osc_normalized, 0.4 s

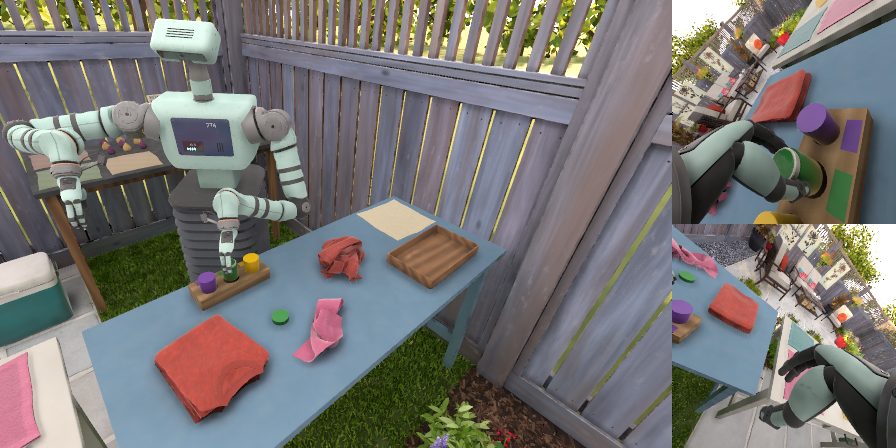R 420 -239 282, 0 0 -100, 94 34 0, 44, tips 12 11 104, 18 67 105, 4 68 105. L 380 110 93, 0 0 -100, -99 -17 0, 41, tips 14 -11 105, 16 -64 105, 4 -66 105. Base. Camera 1209 389 775, -85 6 -53, 4 100 4

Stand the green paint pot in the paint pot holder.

[0.000, 0.000, 0.000, 0.000, 0.000, 0.000, -0.09, 0.000, 0.000, 0.000, 0.000, 0.000, 0.000, 0.000, 0.000, 0.000, -0.007, 0.000, -0.063, -0.012, 0.004, 0.014, 0.34, -0.006, 0.000, -0.003, 0.000, 0.000, 0.000, 0.000, 0.000, 0.000, 0.000, 0.000, 0.000]
